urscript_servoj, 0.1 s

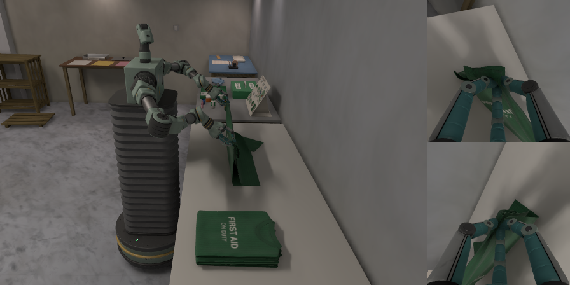R joints 59 70 -78 131 43 -76 -83, 520 -318 263, 78 1 -63, -63 0 -78, 2, tips 0 -10 146, 6 7 145, -6 7 145. L joints 62 70 -82 132 42 -76 -81, 518 319 262, 78 0 -63, 63 0 78, 2, tips 0 10 146, 6 -7 145, -5 -7 145. Torso joints 501. Base. Camera 393 -1780 983, 2 90 -44, 100 -1 2
servoj([1.0375, 1.2138, -1.3680, 2.2923, 0.7436, -1.3198, -1.4467]) # right
rq_move(251) # right
set_thumb([0.000, -0.010, 0.146]) # right
set_index([0.006, 0.007, 0.145]) # right
set_middle([-0.006, 0.007, 0.145]) # right
servoj([1.0821, 1.2159, -1.4283, 2.2970, 0.7309, -1.3265, -1.4125]) # left
rq_move(251) # left
set_thumb([0.000, 0.010, 0.146]) # left
set_index([0.006, -0.007, 0.145]) # left
set_middle([-0.005, -0.007, 0.145]) # left
set_torso([0.501])
set_base([0.000, 0.000, 0.0000])

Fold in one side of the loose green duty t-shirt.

servoj([0.9775, 1.2287, -1.3860, 2.3237, 0.6725, -1.3224, -1.4022]) # right
rq_move(255) # right
set_thumb([0.000, 0.005, 0.137]) # right
set_index([0.001, 0.000, 0.141]) # right
set_middle([-0.001, 0.000, 0.141]) # right
servoj([1.0238, 1.2385, -1.4453, 2.3280, 0.6650, -1.3145, -1.3720]) # left
rq_move(255) # left
set_thumb([0.000, -0.006, 0.138]) # left
set_index([0.001, 0.000, 0.141]) # left
set_middle([0.000, 0.000, 0.141]) # left
set_base([0.000, 0.000, -0.0003])
